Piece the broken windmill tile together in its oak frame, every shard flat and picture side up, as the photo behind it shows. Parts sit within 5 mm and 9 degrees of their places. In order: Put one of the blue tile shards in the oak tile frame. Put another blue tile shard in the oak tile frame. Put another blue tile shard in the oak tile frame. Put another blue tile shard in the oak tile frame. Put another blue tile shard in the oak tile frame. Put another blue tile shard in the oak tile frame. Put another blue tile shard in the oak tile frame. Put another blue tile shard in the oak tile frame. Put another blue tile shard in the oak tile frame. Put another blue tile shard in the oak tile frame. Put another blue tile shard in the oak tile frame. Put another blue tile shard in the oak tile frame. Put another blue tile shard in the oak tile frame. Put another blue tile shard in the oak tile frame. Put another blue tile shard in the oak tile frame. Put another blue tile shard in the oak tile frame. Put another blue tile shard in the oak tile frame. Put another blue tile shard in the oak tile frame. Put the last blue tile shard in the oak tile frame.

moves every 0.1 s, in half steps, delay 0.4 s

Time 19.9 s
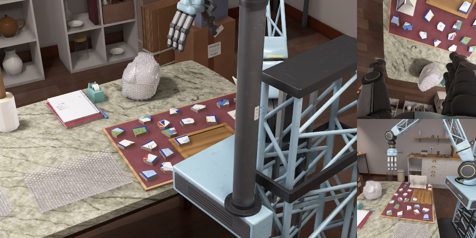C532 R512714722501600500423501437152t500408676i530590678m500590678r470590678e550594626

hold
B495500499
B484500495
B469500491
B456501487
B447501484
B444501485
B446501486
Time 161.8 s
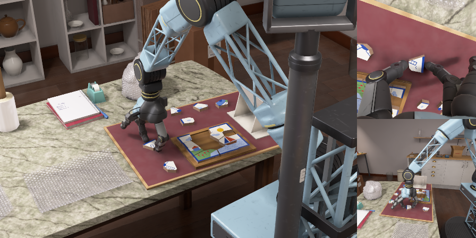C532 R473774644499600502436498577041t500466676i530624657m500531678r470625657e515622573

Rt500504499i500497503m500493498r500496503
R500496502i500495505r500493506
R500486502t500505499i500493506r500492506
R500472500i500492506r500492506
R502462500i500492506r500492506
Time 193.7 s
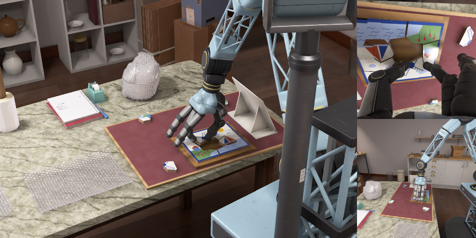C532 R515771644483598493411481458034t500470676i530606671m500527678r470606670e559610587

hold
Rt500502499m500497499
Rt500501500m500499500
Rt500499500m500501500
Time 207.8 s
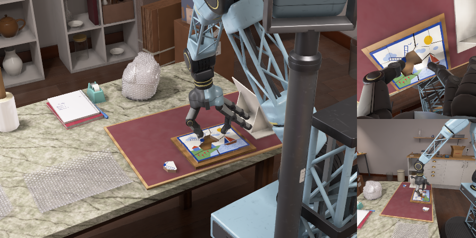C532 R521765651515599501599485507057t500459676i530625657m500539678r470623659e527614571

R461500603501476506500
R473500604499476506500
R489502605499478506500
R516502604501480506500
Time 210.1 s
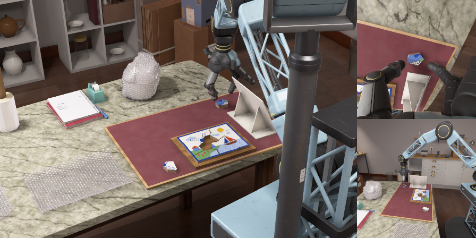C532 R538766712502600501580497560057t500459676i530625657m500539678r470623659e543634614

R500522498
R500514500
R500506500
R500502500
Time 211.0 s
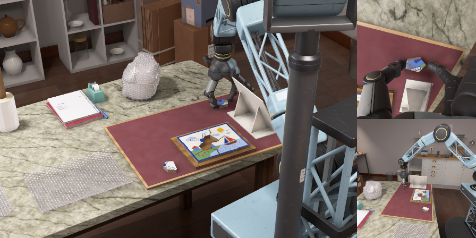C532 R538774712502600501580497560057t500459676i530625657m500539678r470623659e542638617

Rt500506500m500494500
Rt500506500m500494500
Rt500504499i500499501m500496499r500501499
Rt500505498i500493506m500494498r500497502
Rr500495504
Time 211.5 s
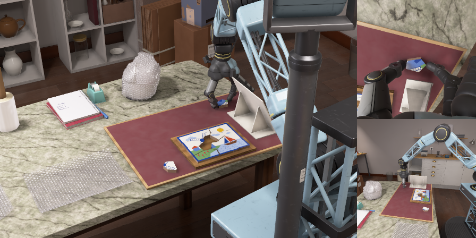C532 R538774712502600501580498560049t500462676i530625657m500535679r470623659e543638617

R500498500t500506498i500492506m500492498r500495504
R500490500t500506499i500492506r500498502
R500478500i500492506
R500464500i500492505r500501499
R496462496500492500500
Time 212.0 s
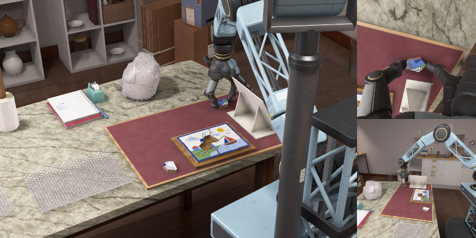C532 R538774712502600501580498560047t500463676i530619662m500534678r470616665e542638617

R489466485500478500500i500496502r500499501
R483470472502460500500i500497502r500497502
R476470459502440498500
R471470449502422498500r500499501
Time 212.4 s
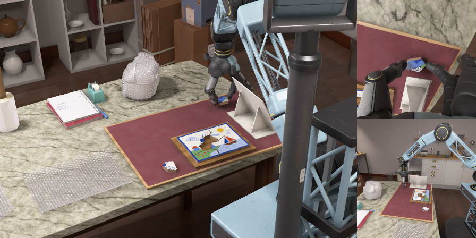C532 R538769712502600502580497560047t500463676i530609669m500534678r470614666e543635614

R468472442502412498500r500498501
R470476439502406498500
R470480437504404500500r500500499
R474484435504404500500r500498501
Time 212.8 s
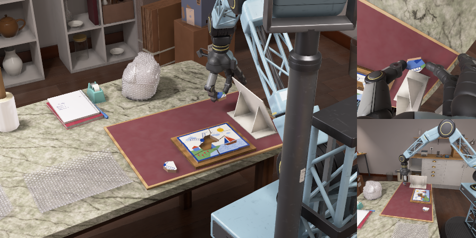C532 R533762705502600504553496585047t500463676i530606671m500534678r470611668e547627607

R477486433502404500500r500496502
R478492435502406502500
R482496438502408502500
R486496440502414502500
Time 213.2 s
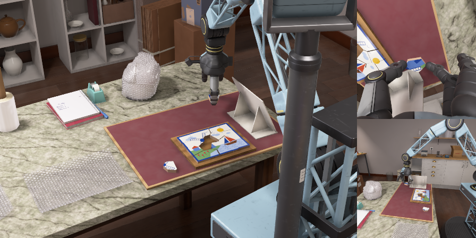C532 R526758692499600507484493598047t500463676i530605671m500534678r470610668e555617598

R487498446500424504500
R493500453500432504500
R494504455500434502500e515492489
R494504455500434502500e503492486
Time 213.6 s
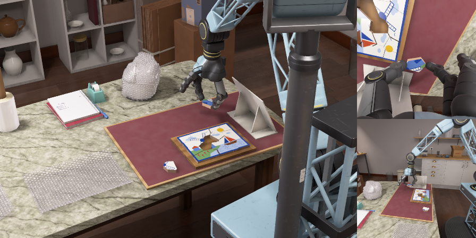C532 R522756678494600506423491564047t500463676i530605671m500534678r470606670e564612592

R492504455498434502500e497492486
R497508453498434502500e497494488
R497508453500434502500e503494492
R499510454500434502500e503496492
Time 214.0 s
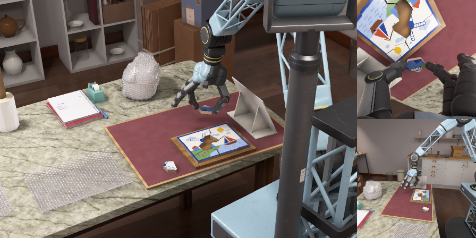C532 R519756667490599502402489516047t500463676i530605671m500534678r470606670e568610589

R501512454498434504500e502498496
R499516450498432502500e500500498
R501516450498430502500e498498498
R503522448498428502500e496502502
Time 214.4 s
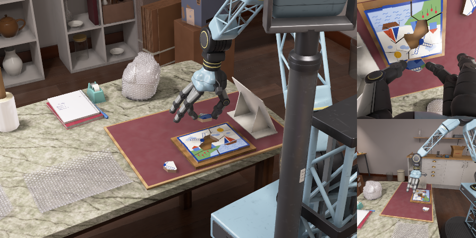C532 R518758657489599496407488466047t500463676i530605671m500534678r470606670e568609587

R503526450498430502500e493502505
R504526460498446500500
R503522474498466500500
R501514486498484500500
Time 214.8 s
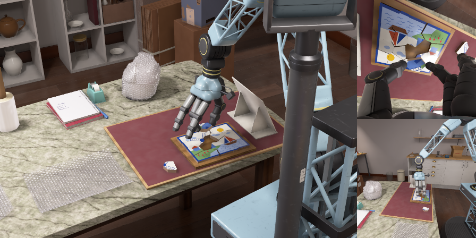C532 R519761646491599489437486424047t500463676i530605671m500534678r470606670e568609586

hold
R500498500500500500500
hold
hold
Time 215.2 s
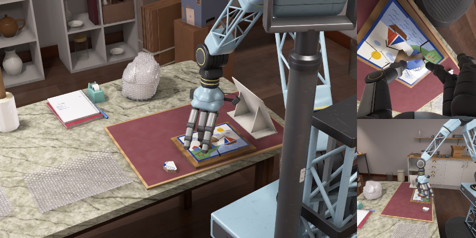C532 R519767638495599485467484407047t500463676i530605671m500534678r470606670e567610589

hold
hold
R500506500
R500510502
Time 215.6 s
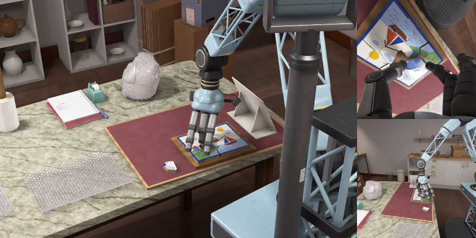C532 R519767638495599485468484407047t500463676i530605671m500534678r470606670e567610588

R500514502
R500516500
R500514500
R502508500
R500504498
R500502496
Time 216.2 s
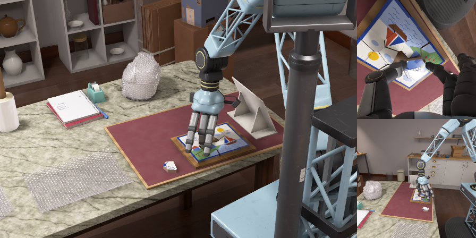C532 R519769638495599485468484407047t500463676i530605671m500534678r470606670e567611591

hold
hold
R500500500
hold
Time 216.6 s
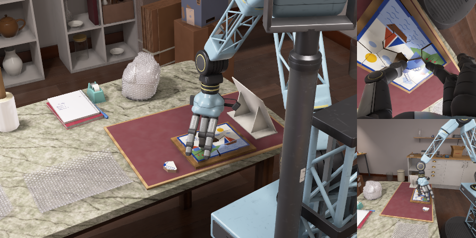C532 R519771638495599485468484407047t500463676i530605671m500534678r470606670e566611592

Rt500504500m500494499
Rt500501500m500498500
Rt500499500m500501500
R500500500
Rt500499500m500501500
Rt500499500m500501500
Rt500497500i500509494m500503500r500509494
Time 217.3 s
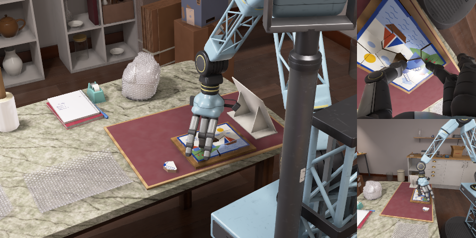C532 R519771638495599485468484407048t500463676i530605671m500534678r470606670e566611592

Ri500514490r500513491
Ri500515489r500515490
Ri500511491r500510493
Ri500507494r500506495
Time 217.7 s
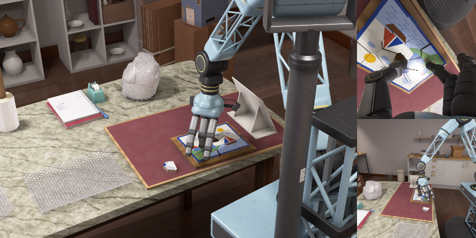C532 R519771638495599485468484407050t500462676i530605671m500535678r470606670e566611592

Rr500503497
Ri500503498
Rr500505496
Rr500505496
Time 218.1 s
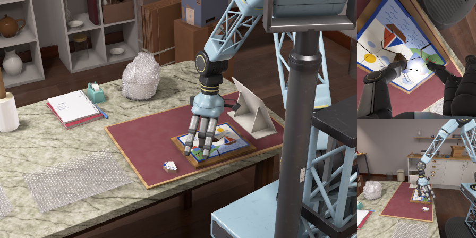C532 R519771638495599485468484407055t500460676i530621660m500538678r470622659e566611592

Rt500502500m500498500r500503497
R500494500i500499501m500497499
R500486500t500505499i500495504m500493498r500497503
R500476500t500501500i500499500m500499500r500502498
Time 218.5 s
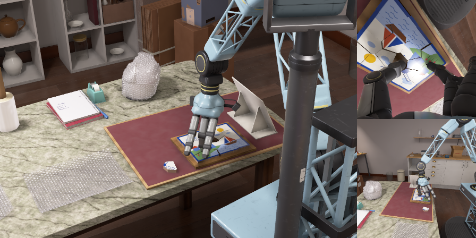C532 R519771638495599485468484407055t500460676i530625656m500538678r470623659e566611592

R500472498500502498500t500503499i500498501m500496499r500502498
R494480495500512498500t500500501i500503497m500502501r500503497
R489492491500528500500t500501500r500502498
R482496484500550500500t500500501i500502499
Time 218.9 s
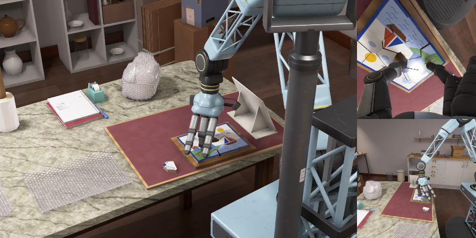C532 R519769638495599485468484407048t500462676i530622659m500534677r470621660e567610590

R476496479502566498500
R472496475502574496500
R472496475502578498500
R472496475502578498500t500500499
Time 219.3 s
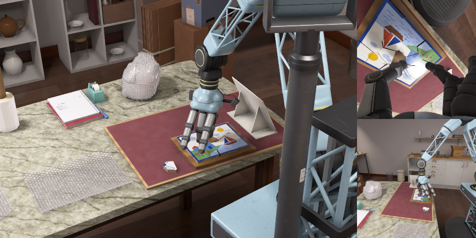C532 R518766636493599486454485413048t500463676i530624657m500534678r470624657e566608585

R472498477500574496500
R472498477500572496500
R474500477500570498500
R474498477500568498500
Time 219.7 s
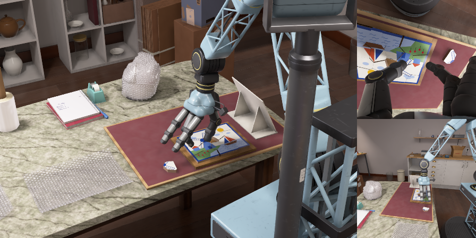C532 R512765631489599493413487452049t500463676i530625657m500535678r470624657e560605577

R474500479500568496500
R474500479498568496500
R474500479498568498500
R474500479498568498500
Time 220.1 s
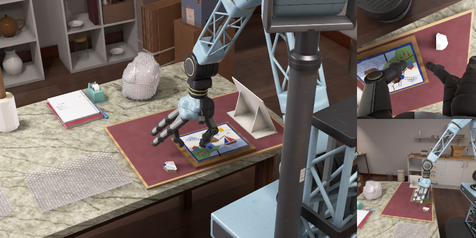C532 R506765627490599500401490504049t500463676i530625657m500535678r470624657e554604570

R472500477498568496500
R472502477498570496500
R472502477496572498500
R474502479496572498500
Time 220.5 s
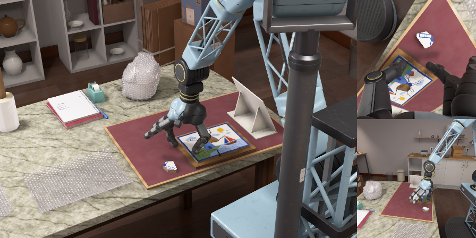C532 R500764622493600504416492553049t500463676i530625657m500535678r470624657e547603564

R474504481496570498500
R474504479498566500500
R480504484498554500500e487504493
R485502488498540500500e494504503
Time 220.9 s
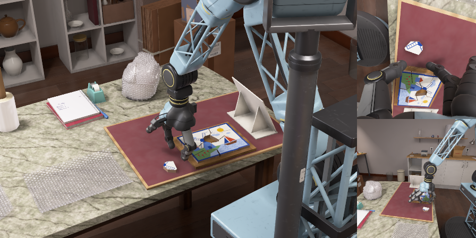C532 R494765618498600504455495589049t500463676i530625657m500535678r470624657e539605559

R492502495498524500500
R496500496
R498500498500502500500
hold
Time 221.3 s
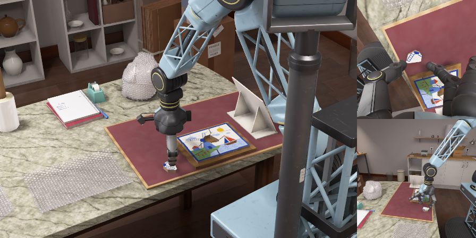C532 R489766614500600503499497600049t500463676i530624657m500535678r470624657e535606557

hold
hold
hold
hold
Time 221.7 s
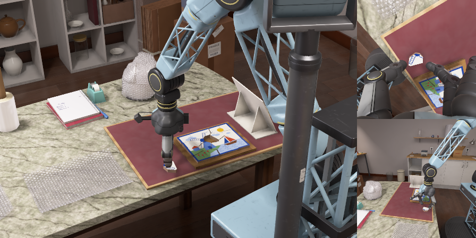C532 R488766613500600503506497600049t500463676i530624657m500535678r470624657e534606557

R502514500
R504528500
R502536500
R500532500
R500522500
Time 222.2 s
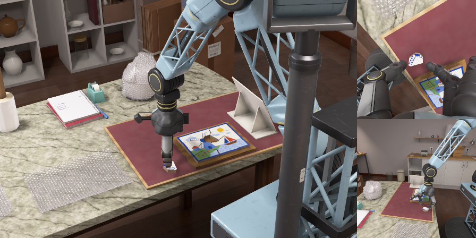C532 R488767613500600503506497600049t500463676i530625657m500535678r470624657e533606557

R500514500
hold
hold
hold
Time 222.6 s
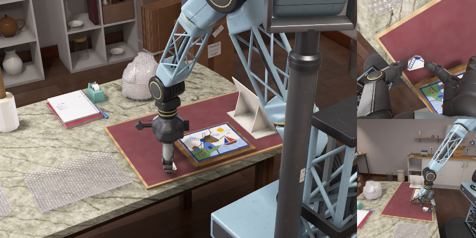C532 R488774613501600502506498600049t500463676i530624657m500535678r470624657e529609560

R502502500
hold
Rt500499501
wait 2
Rt500503500m500497500
Rt500505500m500495500
hold
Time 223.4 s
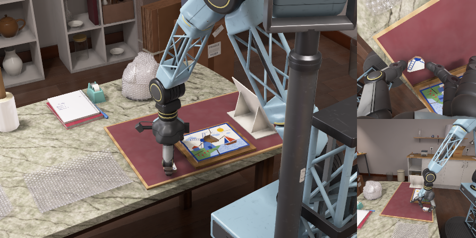C532 R488774613500600502506498600048t500463676i530624657m500535678r470624657e529609561

Rt500505500m500495500
Rt500505500m500495500
Rt500505500m500499500
Rt500503499i500499501m500497499r500499501
Rt500505498i500495504m500495498r500493506
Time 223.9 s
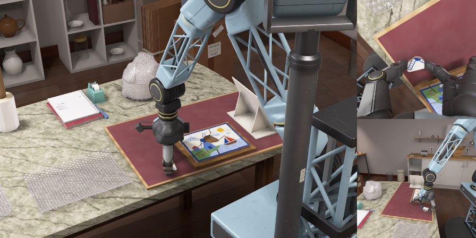C532 R488774613500600502506498600042t500465676i530624657m500530678r470624657e529609561

R500500502i500493506m500494498
R500492502i500493506m500494499r500492506
R500480500t500505499i500492506r500492506
R500466500r500492506
R507466509500496500500i500496503r500492505
R522478522500492500500i500496503m500493498r500493504
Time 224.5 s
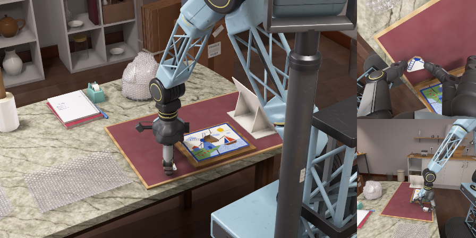C532 R488774613500600502506498600040t500466676i530619661m500529678r470619662e529609561

R542490542500484500500
R562494565500476500500
R575494578500472500500
R580496582500470500500
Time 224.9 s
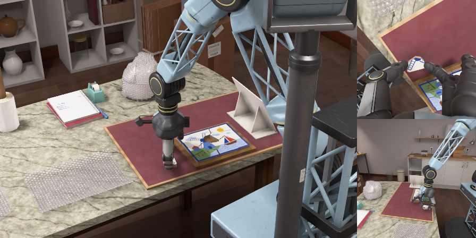C532 R490768615500600503504497600040t500467675i530613666m500529678r470609669e534606559

R580500582502470500500
R578502582502472500500
R569504573500474500500i500500499r500499501
R553506554500480498500
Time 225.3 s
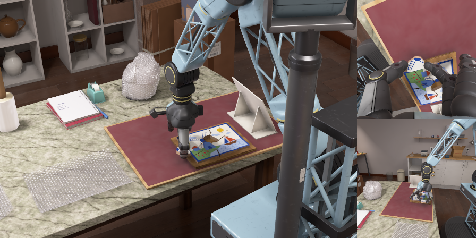C532 R503766629500600502486498599039t500467676i530610669m500529678r470606670e542606567

R533504533502488498500i500499500
R515502514502494500500i500496502
hold
R500500500
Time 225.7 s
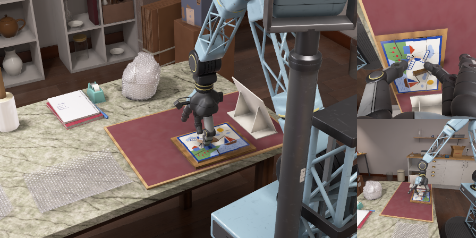C532 R520767645499600502466498594039t500467676i530609669m500529678r470606670e548608577

hold
hold
hold
hold
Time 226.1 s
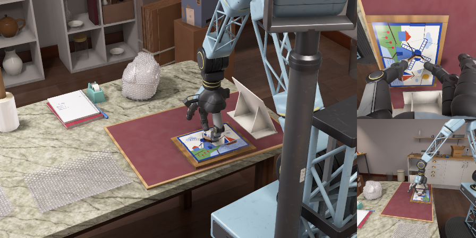C532 R522768648499600502462497592039t500466676i530606670m500529678r470605671e549608578

R500502502496500498500
R500504502494500495500
R498508502494500495500
R498506500
R500506500500500500500
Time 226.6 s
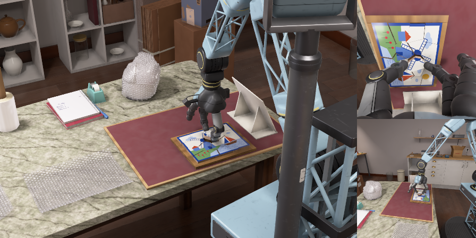C532 R523768648499600502462498592039t500466676i530605671m500529678r470605671e548609579

R500504500
hold
R500502500
hold
